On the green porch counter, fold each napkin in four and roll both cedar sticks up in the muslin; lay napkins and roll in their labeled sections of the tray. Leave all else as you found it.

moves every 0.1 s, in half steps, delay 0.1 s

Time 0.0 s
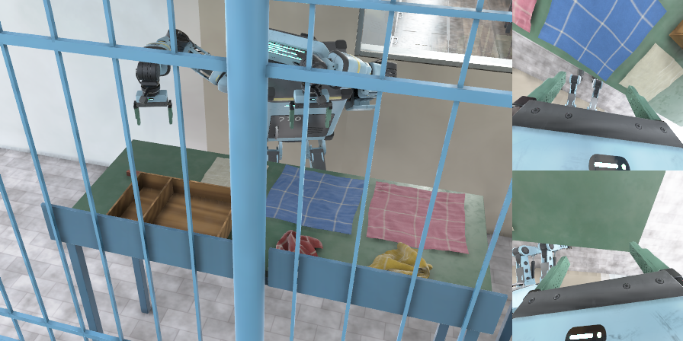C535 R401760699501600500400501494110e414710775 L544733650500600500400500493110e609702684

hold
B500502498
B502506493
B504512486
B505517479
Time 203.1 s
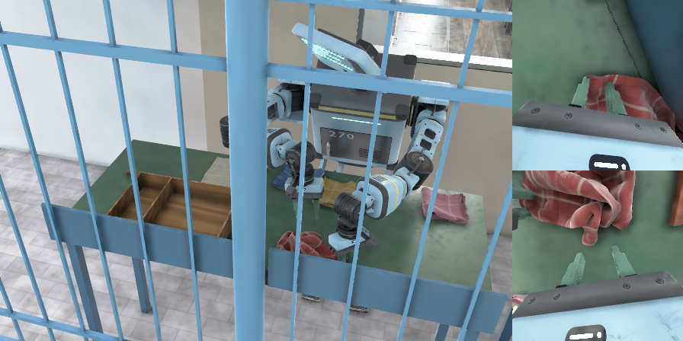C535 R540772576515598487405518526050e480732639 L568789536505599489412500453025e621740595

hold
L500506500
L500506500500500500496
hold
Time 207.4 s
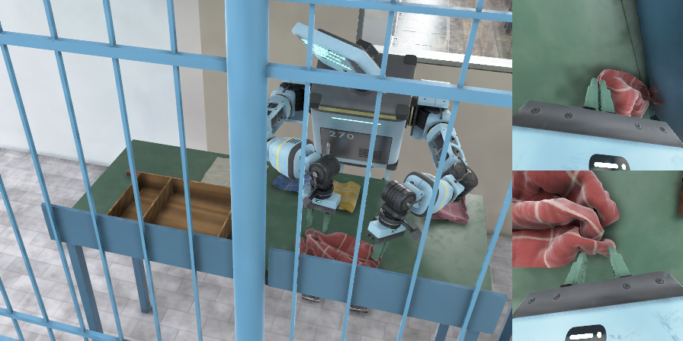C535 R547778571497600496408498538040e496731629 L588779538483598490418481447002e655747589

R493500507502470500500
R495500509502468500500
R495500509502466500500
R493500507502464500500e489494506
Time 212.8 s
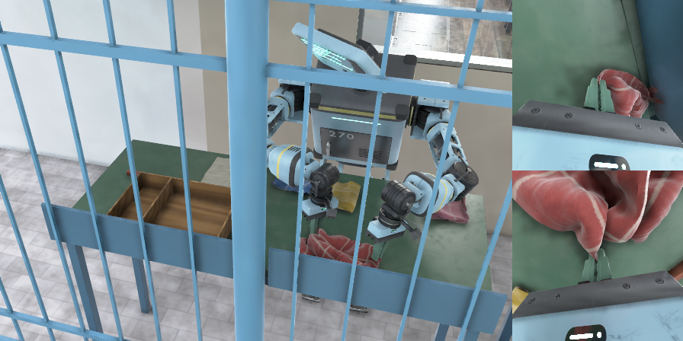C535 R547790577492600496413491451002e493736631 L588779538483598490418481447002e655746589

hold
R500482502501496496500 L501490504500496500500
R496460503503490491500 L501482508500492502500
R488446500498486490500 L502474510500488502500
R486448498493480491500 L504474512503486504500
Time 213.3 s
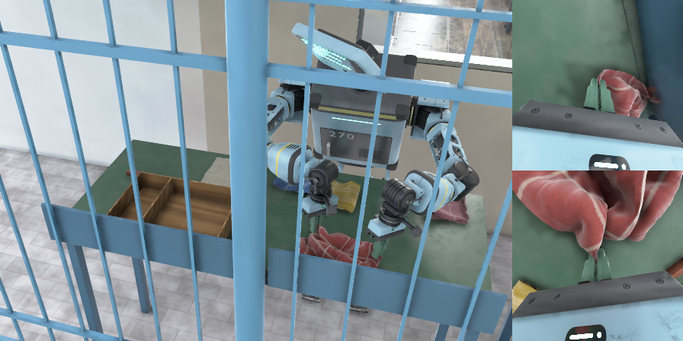C535 R546786577495600496415494448002e492735632 L588777538483598490419480444002e656746589

R481448497487478492500 L504472514503484504500
R480446499485476492500 L504472515503482504500
R476444500485474492500 L505466519501482504500
R474438500485472492500 L507460521501480506500
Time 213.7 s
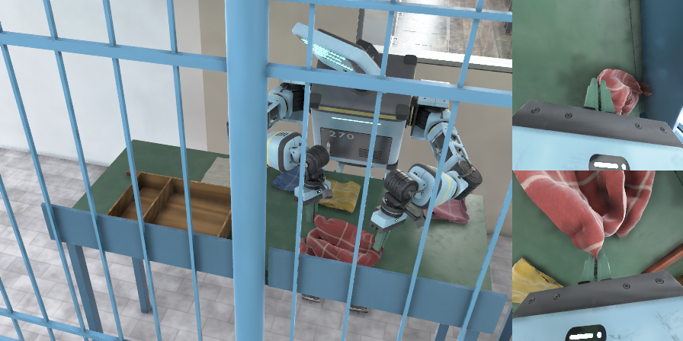C535 R543774577503599488424494436002e485731636 L589771541482598489427479435002e658745589

R476434502485472494500e464474530 L508454523501478508500
R478430501483470497500 L508446525500478510500e522484499
R478426501482470501500 L508434527498476512500e532466499
R480422501483470505500 L509424529498474514500e535460501
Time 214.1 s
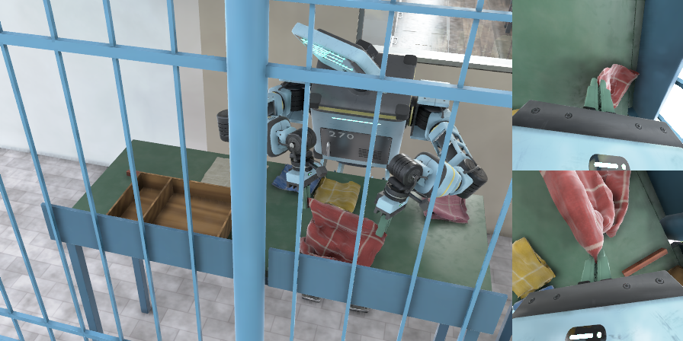C535 R537760577511597477439489422002e478726642 L590761546478597486439475424002e662742589

R482420501481470507500 L509418529496474515500e529462502
R484422501481472507500 L509418529496474515500e531452503
R486424500481476507500 L509420529496478515500e527454504
R490426502483480507500 L511426529494482513500e521468505
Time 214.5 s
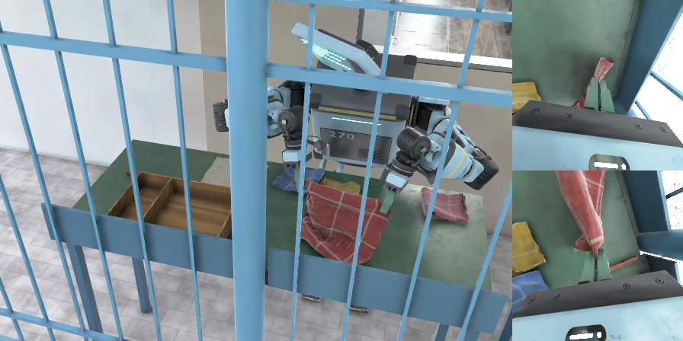C535 R534743577513593467458475413002e474720646 L592744553471593478458467415002e669733589

R493430505485482506500 L510430527494486511500e513470504
R495432507485486506500 L512432526494488511500e521464507
R497436509485490506500 L510438525493490509500e522454509
R500440512486492504500 L510442523493492505500e515458508
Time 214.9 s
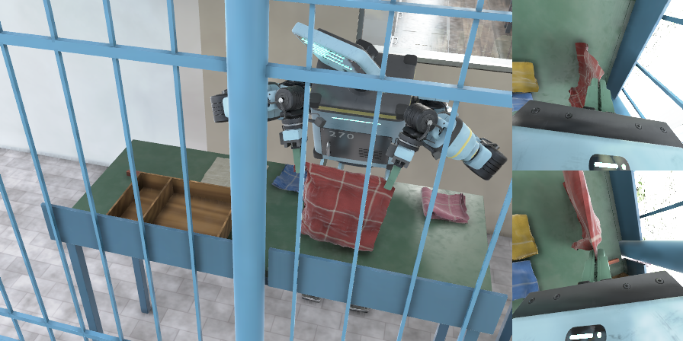C535 R532728578514589457472462412002e473713649 L593728559465589470472460413002e673726591

R501444516488496504500 L509442521492496503500
R501450520492500503500 L509450521490498504500
R504450524492502501500 L509452519490500502500e512464510
R506454523492502501500 L509456517492500501500e516458514
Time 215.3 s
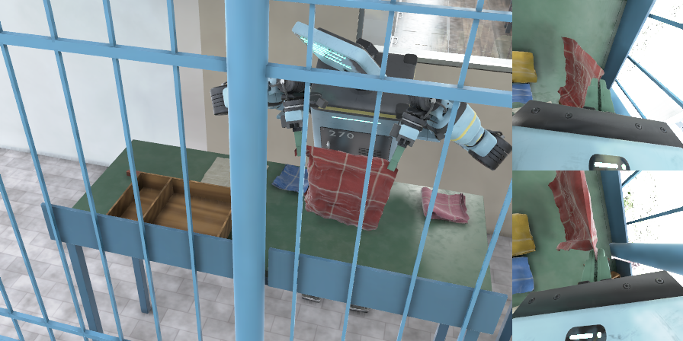C535 R533716581514586450477454414002e473708651 L595716565463585463477453415002e675718592

R501474516 L508470511e509474509
R499490506 Le503488504
hold
hold
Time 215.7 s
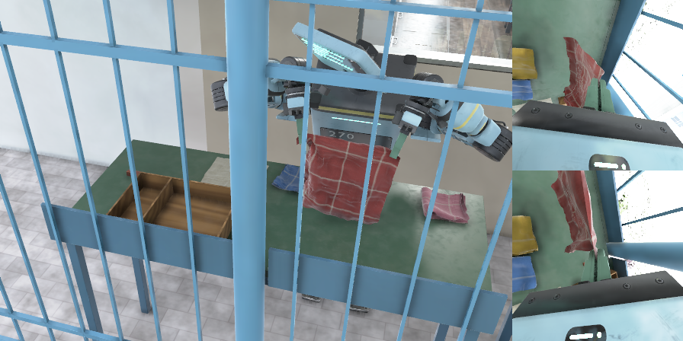C535 R534709585513584447477450416002e474705652 L596710568462584461477450417002e677712594

hold
hold
hold
hold
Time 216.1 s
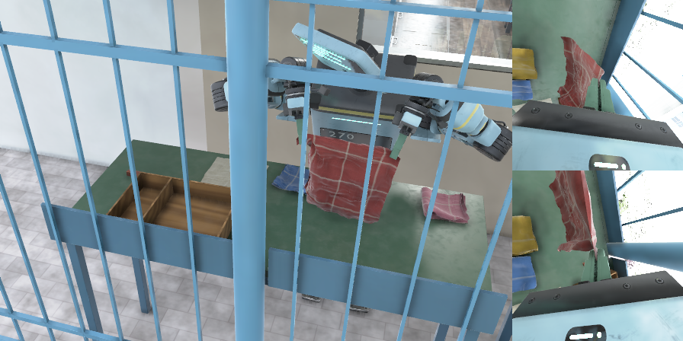C535 R534709585513584447477450416002e474705652 L596710568462584461477450416002e677712594

hold
hold
hold
hold
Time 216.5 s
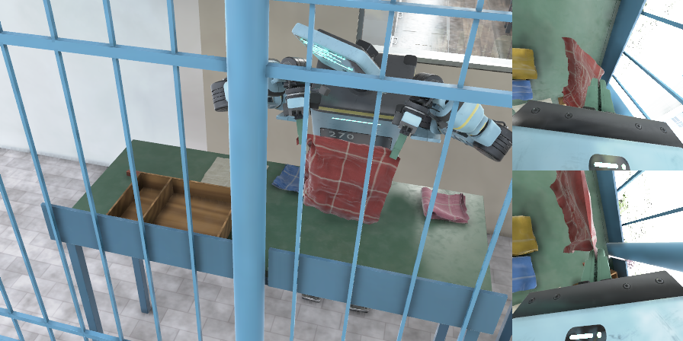C535 R534709585513584447477450416002e474705652 L596710568462584461477450416002e677712594

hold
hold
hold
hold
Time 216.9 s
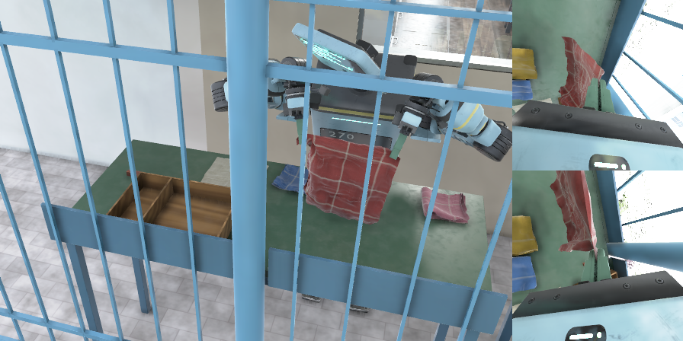C535 R534709585513584447477450416002e474705652 L596710568462584461477450416002e677712594

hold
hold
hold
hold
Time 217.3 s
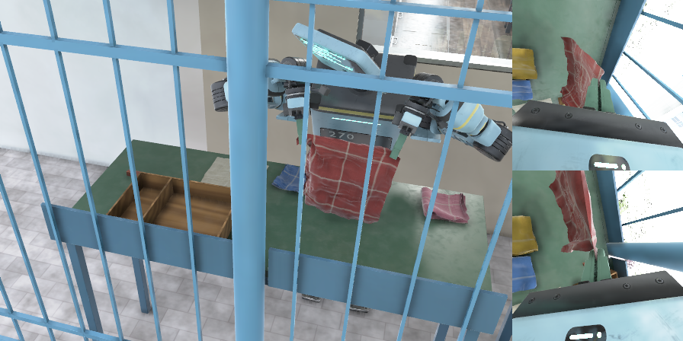C535 R534709585513584447477450416002e474705652 L596710568462584461477450416002e677712594

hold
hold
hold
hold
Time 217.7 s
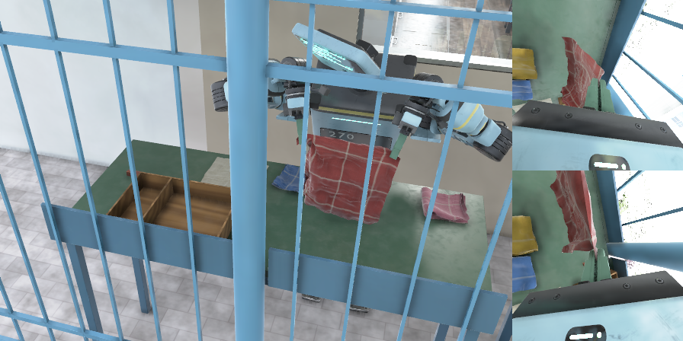C535 R534709585513584447477450416002e474705652 L596710568462584461477450416002e677712594

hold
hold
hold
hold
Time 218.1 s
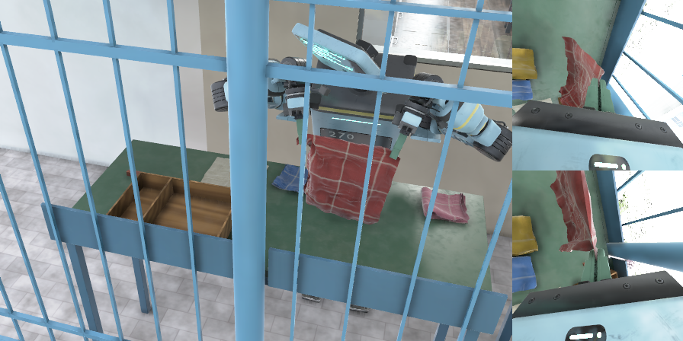C535 R534709585513584447477450416002e474705652 L596710568462584461477450416002e677712594

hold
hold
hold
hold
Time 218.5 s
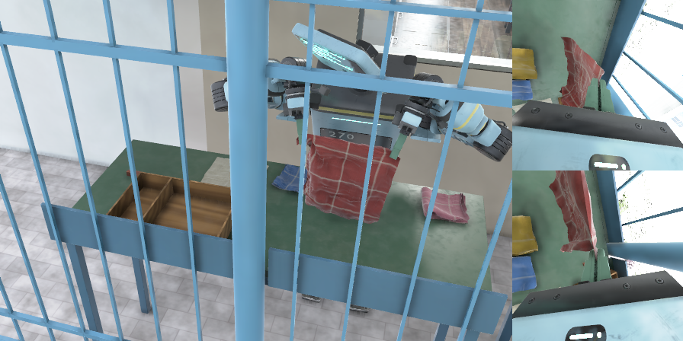C535 R534709585513584447477450416002e474705652 L596710568462584461477450416002e677712594

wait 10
R500500502499494504500 L502500500
R503500504497488509500 L502500502
R505498505498484510500 L503498506
R505498505498484512500 L505498505500500498500
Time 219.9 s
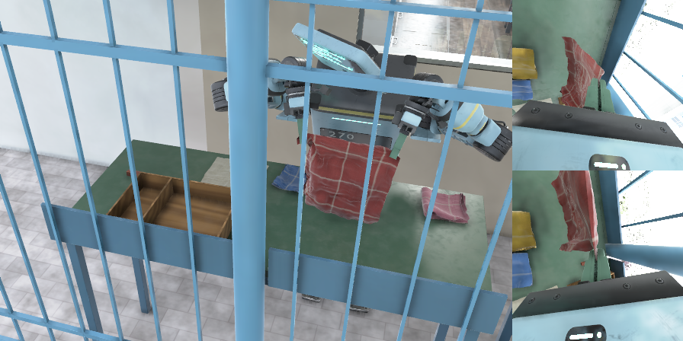C535 R534709585513584446485448416002e474705652 L596710568462584461477450416002e677712594

R505500507498482512500 L503498506
R507500507498482514500 L503500508500500498500
R507500509498480514500 L504500510
R508500511499478516500 L504500510498498498500e509486507
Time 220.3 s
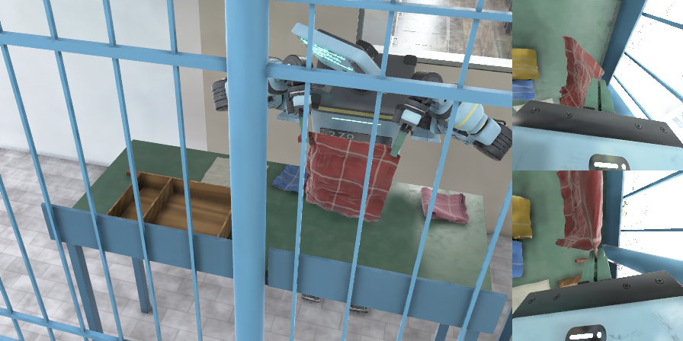C535 R536709587511584447502446416002e474704651 L596709570463584460477450417002e677711594

R508500511499476516500 L502500512e509480509
R508500511497474517500 L502498512500500498500e511484508
R508500511497474517500 L504500512
R506500513499476518500 L504500514
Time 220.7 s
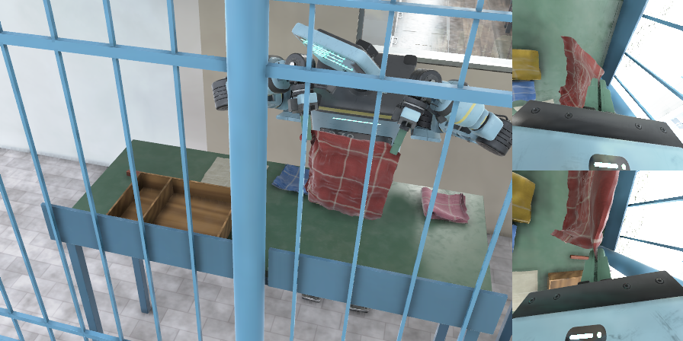C535 R537709589511584447524446419002e475704651 L597709573464584460477450417002e679709596

R508500513499476518500 L504500514500498498500
R508500513499474516500 L504500514
R506500513499476516500 L502500514e507492505
R504500514499478516500e499492506 L504500514500500498500e511486508
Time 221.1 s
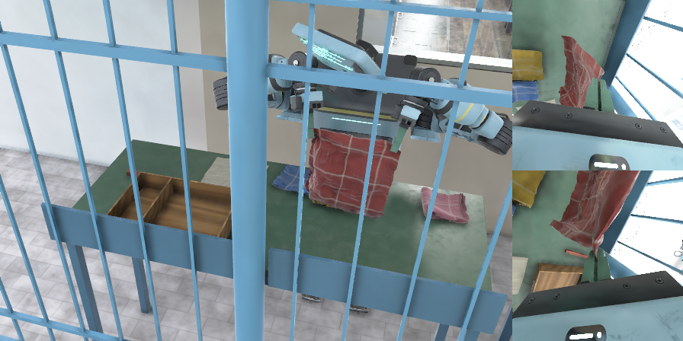C535 R539709592510585448545449427002e475703651 L598709575465584459477450417002e680708596

R506500513497478517500 L504500514e514484510
R504500512498480514500 L504498514e509486509
R504500512500480512500 L504500512500498498500
R504500512500482512500 L504502510
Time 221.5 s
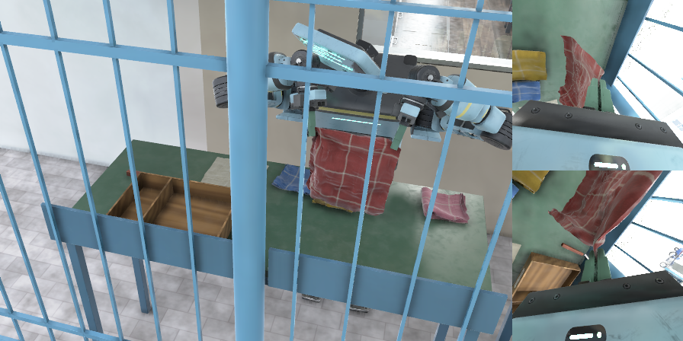C535 R540709595508585448561454436002e475702652 L598709578466585459476450417002e682705598

R502500510498484512500 L504500510
R502500510498484510500 L506498509
R501500506499490506500 L503500506
hold
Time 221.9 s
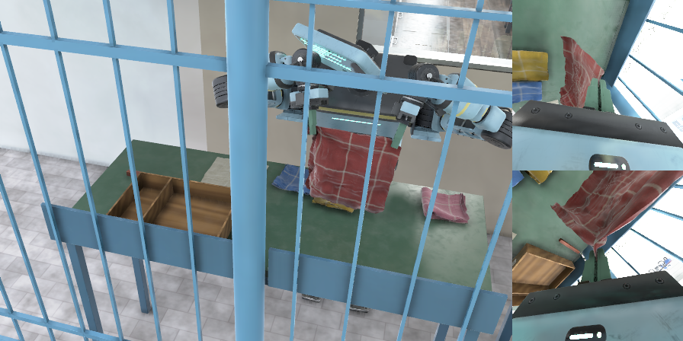C535 R541709597508585447572459444003e475701652 L599709580467585459477450417002e682704598

hold
hold
hold
hold
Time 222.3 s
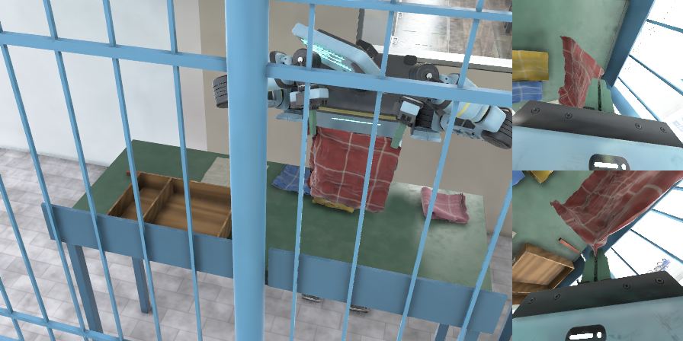C535 R541709597508585447573459445003e475701652 L599709581467585459477450417002e682704598

hold
hold
hold
hold
hold
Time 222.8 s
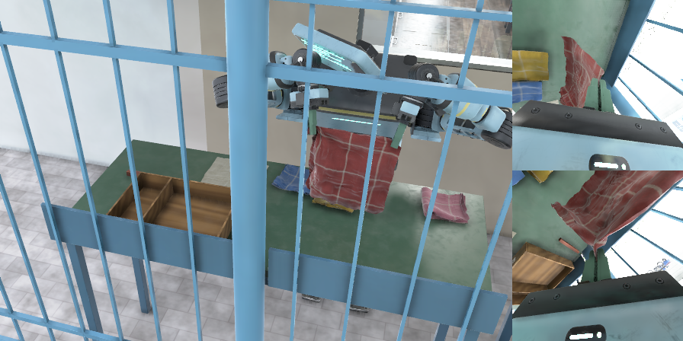C535 R541709597508585447573459445003e475701652 L599709581467585459477450417002e682704598

hold
hold
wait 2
R500514500 L502514498
R500528498502500500500 L499528496
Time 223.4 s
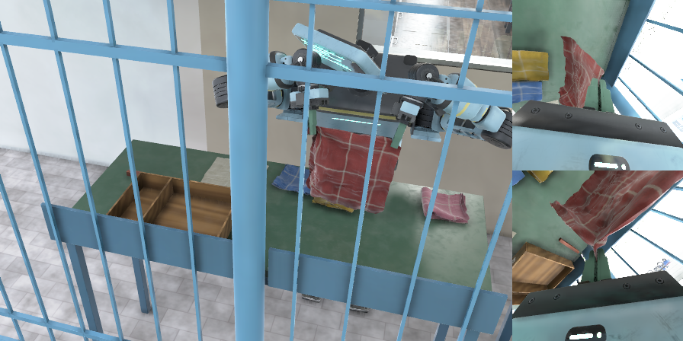C535 R541709597508585447573459445003e475701652 L599709581467585459477450417002e682704598

R497536494 L499536494
R497536492 L499536492502500500500
R499536492502500500500 L499536492
R496534490 L498536490502500498500
